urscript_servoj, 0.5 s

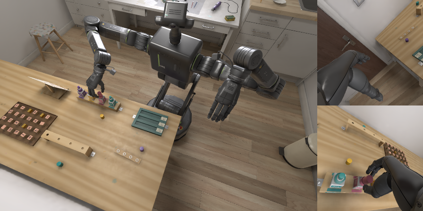R joints 133 70 -118 130 66 -72 74, 456 -285 118, 2 2 -100, 98 -18 1, 30, tips 15 24 125, 24 69 126, 6 68 125, -10 40 58, -22 40 53. L joints 153 79 -90 118 101 -104 40, 349 351 336, 0 0 -100, -100 0 0, 96, tips 15 12 123, 21 -106 124, 4 -106 125, -13 -107 122, -28 -104 102. Torso joints 190. Base. Camera 797 314 901, -48 -26 -84, -50 86 2
servoj([2.3216, 1.2297, -2.0593, 2.2650, 1.1502, -1.2568, 1.2887]) # right
rq_move(176) # right
set_thumb([0.015, 0.024, 0.125]) # right
set_index([0.024, 0.069, 0.126]) # right
set_middle([0.006, 0.068, 0.125]) # right
set_ring([-0.010, 0.040, 0.058]) # right
set_little([-0.022, 0.040, 0.053]) # right
servoj([2.6778, 1.3803, -1.5694, 2.0611, 1.7687, -1.8085, 0.7053]) # left
rq_move(0) # left
set_thumb([0.015, 0.012, 0.123]) # left
set_index([0.021, -0.106, 0.124]) # left
set_middle([0.004, -0.106, 0.125]) # left
set_ring([-0.013, -0.107, 0.122]) # left
set_little([-0.028, -0.104, 0.102]) # left
set_torso([0.190])
set_base([0.000, 0.000, 0.0000])

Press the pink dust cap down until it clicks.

servoj([2.3534, 1.1895, -2.0197, 2.2083, 1.2342, -1.3039, 1.2329]) # right
rq_move(171) # right
set_thumb([0.015, 0.023, 0.125]) # right
set_index([0.024, 0.069, 0.125]) # right
set_middle([0.006, 0.069, 0.125]) # right
set_ring([-0.010, 0.040, 0.064]) # right
set_little([-0.021, 0.039, 0.057]) # right
set_base([0.000, 0.000, 0.0001])
